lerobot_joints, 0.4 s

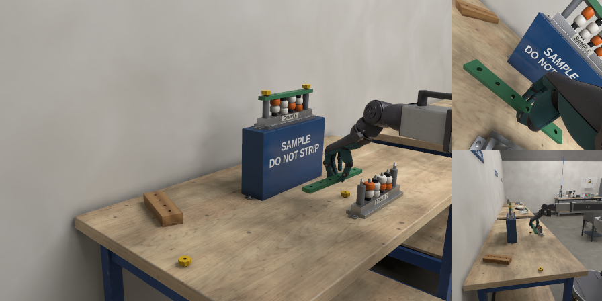R joints 9 88 114 14 -53 -24, 744 -58 102, 1 0 -100, 98 17 1, 23, tips 16 27 122, 21 66 123, 4 65 123, -12 64 120, -28 61 108. Torso joints 670. Base. Camera -78 921 526, 79 -55 -27, -58 -82 0
{"j1.pos": 9.0, "j2.pos": 88.2, "j3.pos": 113.7, "j4.pos": 14.3, "j5.pos": -53.3, "j6.pos": -23.9, "grip.pos": 25, "thumb_x.pos": 15.7, "thumb_y.pos": 27.4, "thumb_z.pos": 122.2, "index_x.pos": 20.8, "index_y.pos": 65.8, "index_z.pos": 123.1, "middle_x.pos": 4.0, "middle_y.pos": 65.3, "middle_z.pos": 123.1, "ring_x.pos": -12.5, "ring_y.pos": 64.2, "ring_z.pos": 119.9, "little_x.pos": -27.7, "little_y.pos": 60.9, "little_z.pos": 107.9, "t1.pos": 669.8, "forward.pos": 0.0, "left.pos": 0.0, "turn_left.pos": 0.0}

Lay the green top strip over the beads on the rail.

{"j1.pos": 16.7, "j2.pos": 93.1, "j3.pos": 105.6, "j4.pos": 18.5, "j5.pos": -60.4, "j6.pos": -31.6, "grip.pos": 9, "thumb_x.pos": 14.4, "thumb_y.pos": 44.4, "thumb_z.pos": 116.6, "index_x.pos": 20.9, "index_y.pos": 56.8, "index_z.pos": 121.0, "middle_x.pos": 4.0, "middle_y.pos": 61.3, "middle_z.pos": 121.6, "ring_x.pos": -12.3, "ring_y.pos": 60.6, "ring_z.pos": 118.9, "little_x.pos": -27.7, "little_y.pos": 61.6, "little_z.pos": 107.9, "t1.pos": 669.8, "forward.pos": 0.0, "left.pos": -0.1, "turn_left.pos": 0.0}
